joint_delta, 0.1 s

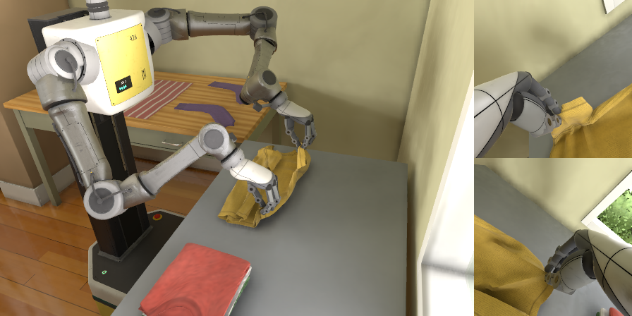R joints 28 23 -27 108 11 -85 36, 675 -183 74, 9 0 -100, 99 5 9, 0, tips 18 46 133, 25 61 135, 7 59 134, -11 56 131. L joints 79 47 -98 111 30 -68 106, 688 105 109, 12 1 -99, -99 -7 -12, 0, tips 18 -45 133, 24 -60 135, 6 -60 135, -11 -56 131. Torso joints 702. Base. Camera 969 -893 700, -39 76 -53, 90 43 -5

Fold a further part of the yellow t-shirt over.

R481502497519484509503500t500509497i499492497m500498499r500499500 L479497497542451436552501t500490497i499507498m500503499r500500500 B500500500
